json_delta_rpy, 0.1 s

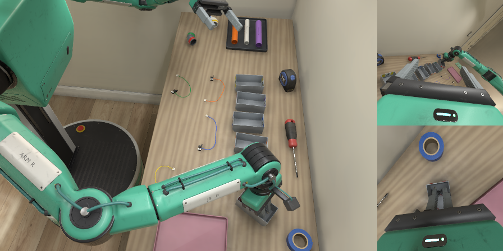R 791 -321 38, 23 -16 -96, -57 -82 0, 14. L 637 133 282, 58 -79 -18, -68 -59 42, 110. Camera 628 -607 828, -8 56 -82, 99 13 -1

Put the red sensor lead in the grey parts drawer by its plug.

{"right": {"position": {"x": -0.6, "y": 0.3, "z": 16.9}}}
